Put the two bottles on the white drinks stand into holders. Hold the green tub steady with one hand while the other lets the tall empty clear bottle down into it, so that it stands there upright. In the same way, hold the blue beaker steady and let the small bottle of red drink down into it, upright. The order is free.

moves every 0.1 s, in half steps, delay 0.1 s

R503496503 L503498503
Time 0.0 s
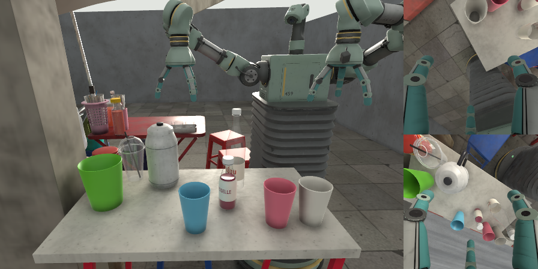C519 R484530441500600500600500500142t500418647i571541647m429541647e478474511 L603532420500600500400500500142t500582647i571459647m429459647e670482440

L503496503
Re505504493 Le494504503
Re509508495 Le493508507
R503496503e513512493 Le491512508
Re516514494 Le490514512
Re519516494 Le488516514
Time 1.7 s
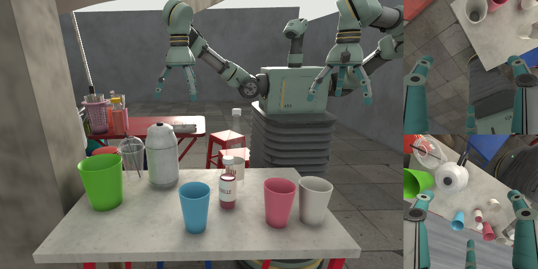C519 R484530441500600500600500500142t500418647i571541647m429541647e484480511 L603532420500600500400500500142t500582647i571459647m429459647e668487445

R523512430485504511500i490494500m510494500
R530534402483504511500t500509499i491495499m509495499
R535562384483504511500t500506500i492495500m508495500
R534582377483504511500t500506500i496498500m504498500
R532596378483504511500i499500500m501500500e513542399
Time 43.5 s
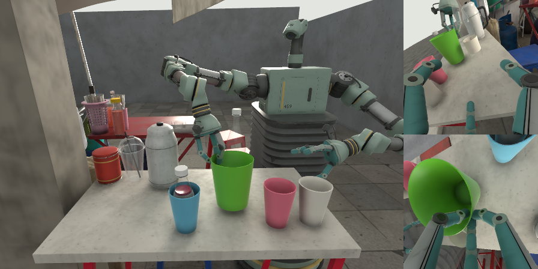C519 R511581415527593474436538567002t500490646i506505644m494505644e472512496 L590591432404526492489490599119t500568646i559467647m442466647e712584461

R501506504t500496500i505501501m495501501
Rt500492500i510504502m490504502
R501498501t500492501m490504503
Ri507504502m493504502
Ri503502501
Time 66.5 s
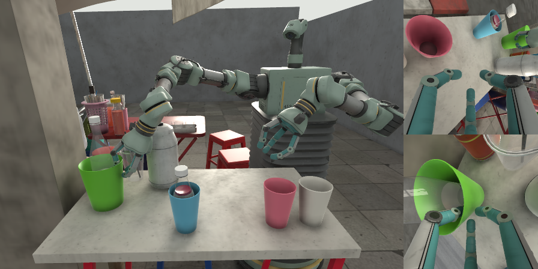C519 R436586413448586499586552501023t500480646i516510646m483510646e478513480 L550570411434574486428432485040t500528647i524486646m476486646e653554434

hold
R503478503t500498500i503501500m498501500
R504458504
R506438503i502501500
R506430503
R506424503
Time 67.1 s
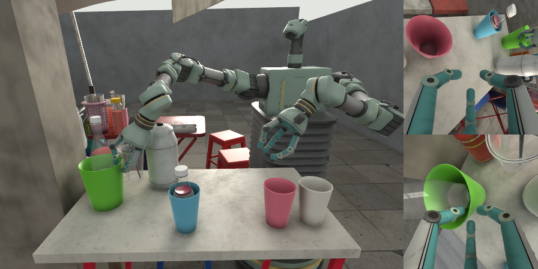C519 R437578413448586499586552501027t500479646i519511647m482511646e479509482 L550570411434574486428432485040t500528647i524486646m476486646e653554434

R510422502
R521412497
R534408490e525460486
R552424482e528466477
R563454477
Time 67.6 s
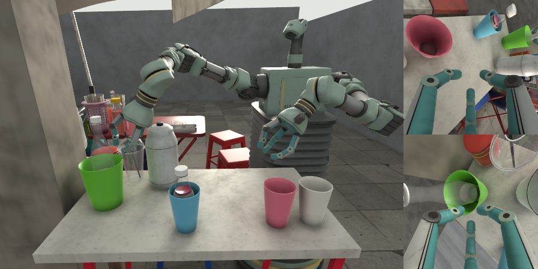C519 R441561411449586499586552501027t500479646i519511647m481511646e482500482 L550570411434574486428432485040t500528647i524486646m476486646e653554434

R562494479
R550520484
R530524491
hold
hold
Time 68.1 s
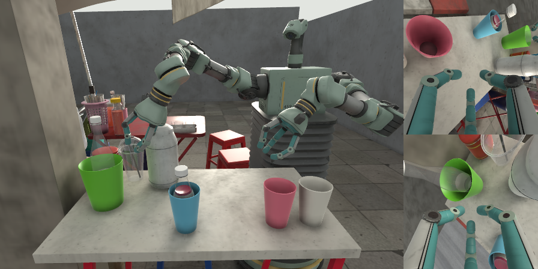C519 R450563407448586499586552501027t500479646i519511647m481511646e485499478 L550570411434574486428432485040t500528647i524486646m476486646e652554434

hold
hold
R503496503
hold
hold
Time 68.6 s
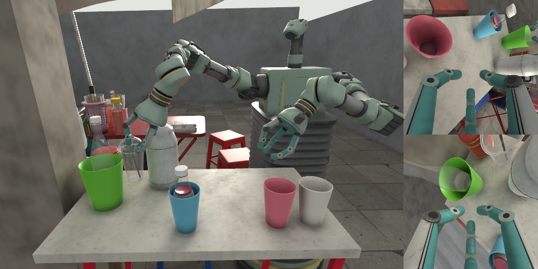C519 R450563407448586499586552501027t500479646i519511647m481511646e485499478 L550570411434574486428432485040t500528647i524486646m476486646e652554434

hold
hold
hold
hold
hold
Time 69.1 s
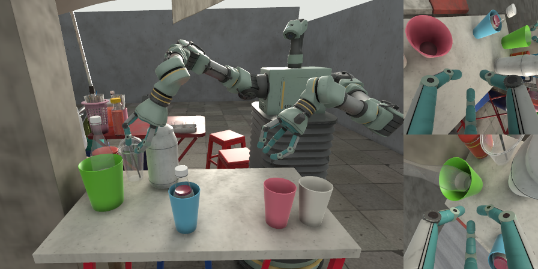C519 R450563407448586499586552501027t500479646i519511647m481511646e485499478 L550570411434574486428432485040t500528647i524486646m476486646e652554434

done
